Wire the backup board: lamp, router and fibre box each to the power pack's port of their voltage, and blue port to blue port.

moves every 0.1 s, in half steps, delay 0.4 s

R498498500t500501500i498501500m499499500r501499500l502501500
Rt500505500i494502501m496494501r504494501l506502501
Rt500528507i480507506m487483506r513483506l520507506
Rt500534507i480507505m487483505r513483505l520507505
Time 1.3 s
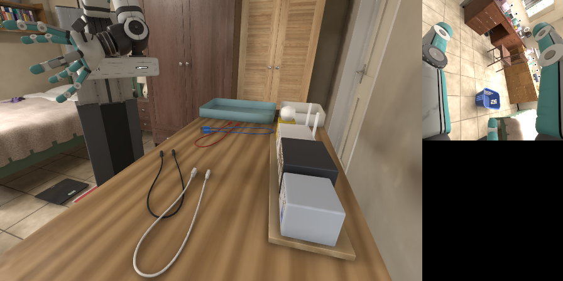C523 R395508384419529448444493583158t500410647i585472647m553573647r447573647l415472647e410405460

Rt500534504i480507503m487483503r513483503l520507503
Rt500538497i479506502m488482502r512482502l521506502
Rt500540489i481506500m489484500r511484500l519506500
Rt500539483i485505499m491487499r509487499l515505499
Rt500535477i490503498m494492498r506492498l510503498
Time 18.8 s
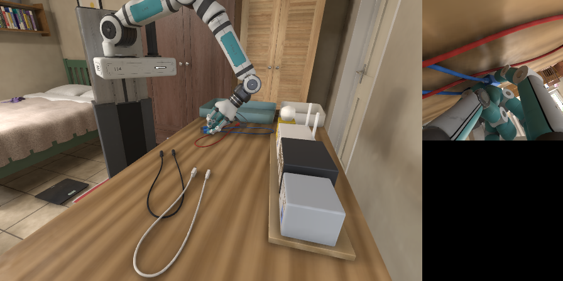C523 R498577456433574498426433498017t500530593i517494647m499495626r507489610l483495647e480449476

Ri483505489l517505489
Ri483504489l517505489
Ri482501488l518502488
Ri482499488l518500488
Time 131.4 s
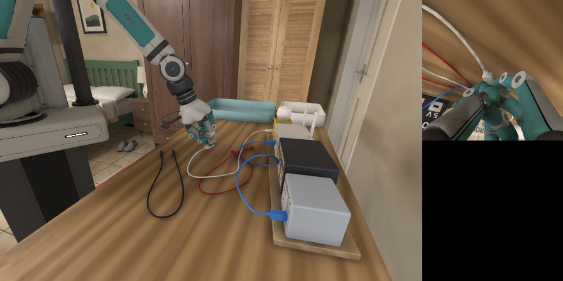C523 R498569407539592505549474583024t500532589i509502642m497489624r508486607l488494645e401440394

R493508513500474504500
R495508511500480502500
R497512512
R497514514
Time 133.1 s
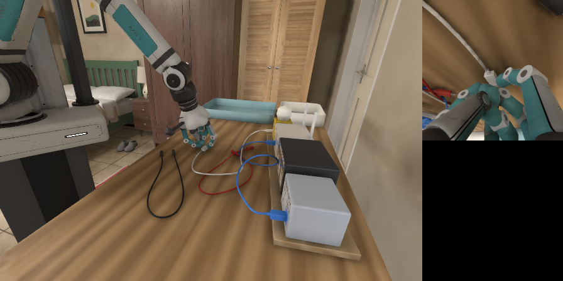C523 R495576416528594518517476596024t500532589i517499642m497489624r508486607l480492644e406443395

hold
R498480500504506504500
R496460500511514509500
R496450500517520512500
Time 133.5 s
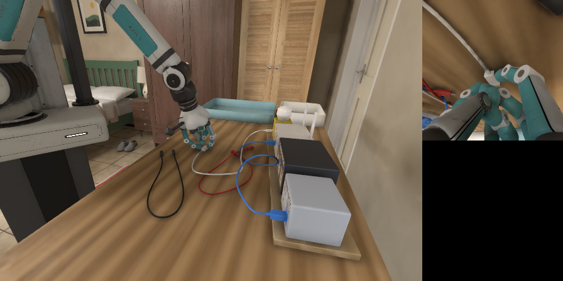C523 R495576416528594518517476596024t500532589i518495646m497489624r508486607l482494647e406443395

R496452500522524514500
R498464502522526514500
R498476502520524514500
R498490500515518512500
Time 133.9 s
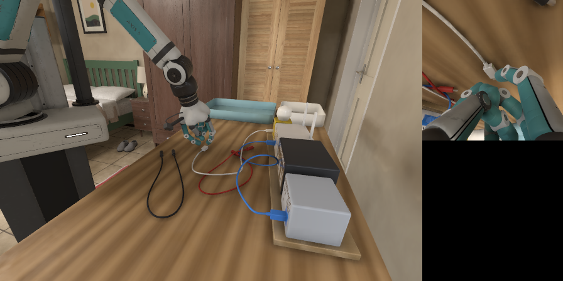C523 R494571416526594522524472593024t500532590i518495647m497489624r509486607l483494647e405442394

R498498500511512507500
hold
hold
R498498500500500500500
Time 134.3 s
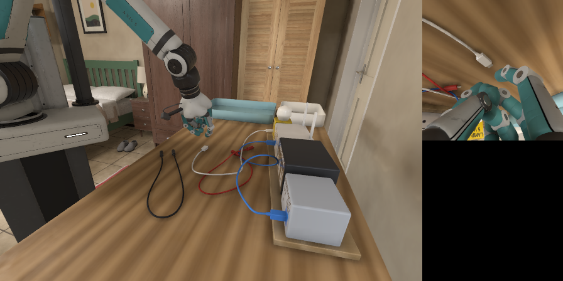C523 R494564417521593531543463582024t500532589i518495647m497489624r508486607l483494647e402440392

hold
R498500498500498500500
R499514494500492500500
R501528488500488500500
R501534490500488500500
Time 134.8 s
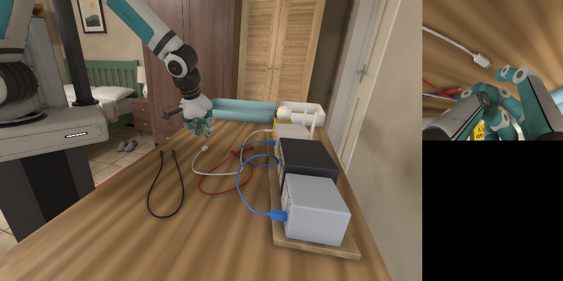C523 R494564417520592533547461579024t500532590i518495647m497489624r509486607l483494647e403441391

R499530492500490500500
R500528496
R500528496
R498524498
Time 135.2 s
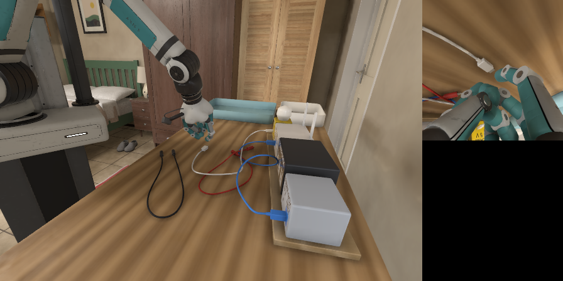C523 R494568415518592534543461581024t500532589i518495647m497489624r508486607l483494647e406442391

R498516498
R498508500
hold
hold
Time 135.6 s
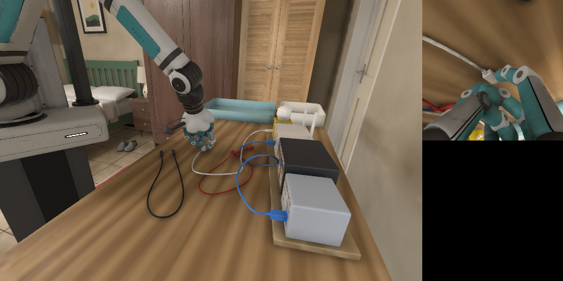C523 R494575414517592535540461583024t500532589i518495647m497489624r509486607l483494647e411445390

Ri502499499l508503499
Ri502499500l517505490
Ri488503496l517505489
Ri483505490l517505488
Rl516504487
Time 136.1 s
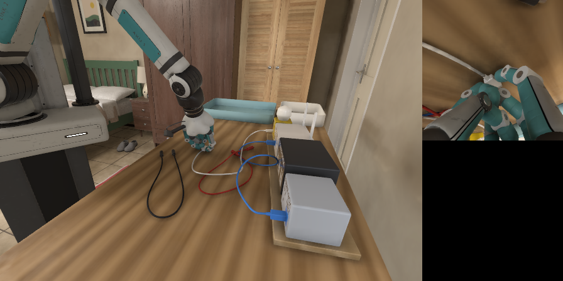C523 R494577414517592535540461583024t500532589i517495647m497489624r508486607l483495647e412446390

Rl517502487
Ri488500493l518501486
Ri488498494
Rl518502486
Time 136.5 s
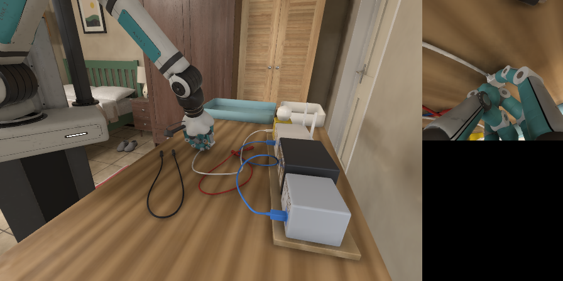C523 R494577414517592535540461583024t500532589i516497646m497489624r509486607l492500642e412446390

Rl517504486
hold
hold
hold
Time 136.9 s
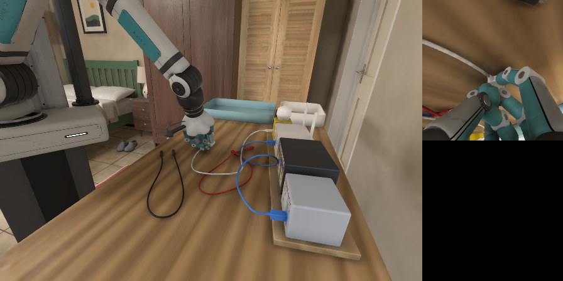C523 R494577414517592535540461583024t500532588i517498644m497489624r508486607l492499642e412446390

R502480496500504500500
R509464491500510498500
R517460486498520496500
R520466482494530497500
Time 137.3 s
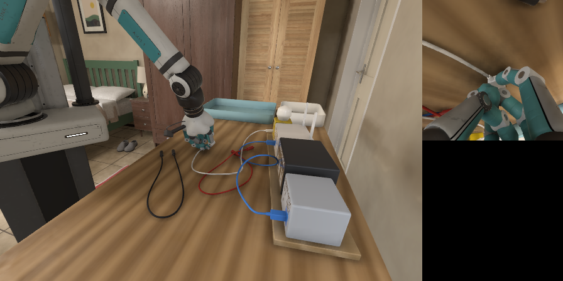C523 R494577414517592535540461583024t500532589i516498644m497489624r509486607l492500642e412446390

R526470479494536497500
R534472474494538497500
R539474468492538497500
R541476466492536497500
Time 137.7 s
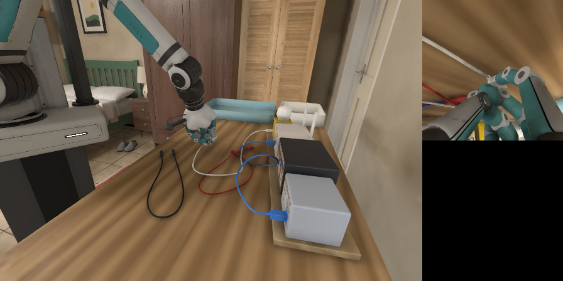C523 R497571412522592532548461579024t500532588i516498644m497489624r508486607l492501642e409444390

R544480463494536497500
R546484463494538497500
R548486461494538497500
R550486461494536497500
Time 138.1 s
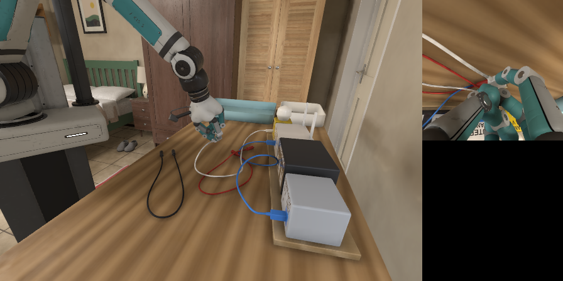C523 R505565405531593519567464565024t500532589i516497644m497489624r508486607l492501642e406443391

R550490459494536497500
R548492459491538495500
R544496461491538495500
R543500465493538495500
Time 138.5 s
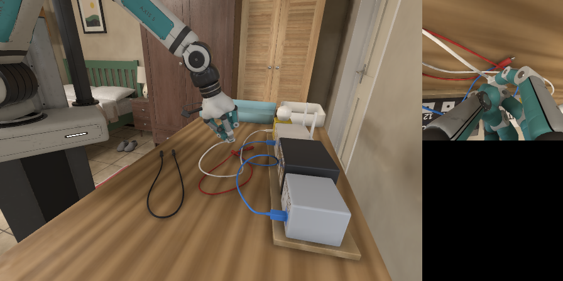C523 R516562397536593506582465546024t500532589i516497644m497489624r508486607l492501642e409444391

R541504468494538497500
R537506470494536497500
R529508473494536497500
R524510477494534497500
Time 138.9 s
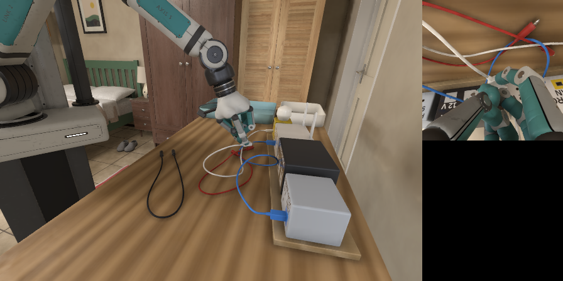C523 R527561388538592491590465524024t500532589i516497644m497489624r508486607l492501642e415449391

R516510484494528497500
R509510491496520496500
R503512494498512498500
R501512494498506498500
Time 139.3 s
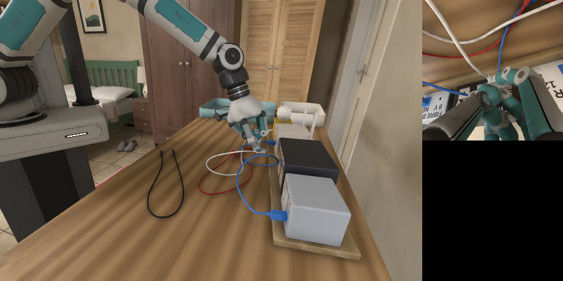C523 R535563381535591477593464501024t500532590i516497644m497489624r509486607l492501642e423455392

R500506496
hold
hold
hold
